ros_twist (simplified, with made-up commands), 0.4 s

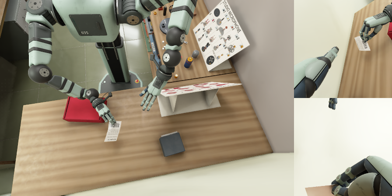R 554 91 986, 71 49 -50, 41 28 87, 0, tips 13 35 103, 19 42 105, 5 44 104, -8 37 47. L 456 298 1120, 1 0 -100, -82 57 0, 24, tips 47 -87 63, 22 -118 84, 4 -129 85, -14 -122 82. Base. Camera 723 251 1754, -36 3 -93, 3 100 2

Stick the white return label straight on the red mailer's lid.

right_twist: {linear: {x: -0.001, y: -0.001, z: 0.001}, angular: {x: 0.00, y: 0.00, z: 0.00}}
right_gripper: {position: 0.000}
right_thumb: {thumb_x: 0.000, thumb_y: 0.000, thumb_z: 0.000}
right_index: {index_x: 0.000, index_y: 0.000, index_z: 0.000}
right_middle: {middle_x: 0.000, middle_y: 0.000, middle_z: 0.000}
right_ring: {ring_x: 0.000, ring_y: 0.000, ring_z: 0.000}
left_twist: {linear: {x: 0.000, y: -0.001, z: 0.000}, angular: {x: 0.00, y: 0.00, z: 0.00}}
left_gripper: {position: 0.024}
left_thumb: {thumb_x: 0.000, thumb_y: 0.000, thumb_z: 0.000}
left_index: {index_x: 0.000, index_y: 0.000, index_z: 0.000}
left_middle: {middle_x: 0.000, middle_y: 0.000, middle_z: 0.000}
left_ring: {ring_x: 0.000, ring_y: 0.000, ring_z: 0.000}
cmd_vel: {linear: {x: -0.074, y: -0.033}, angular: {z: -0.343}}
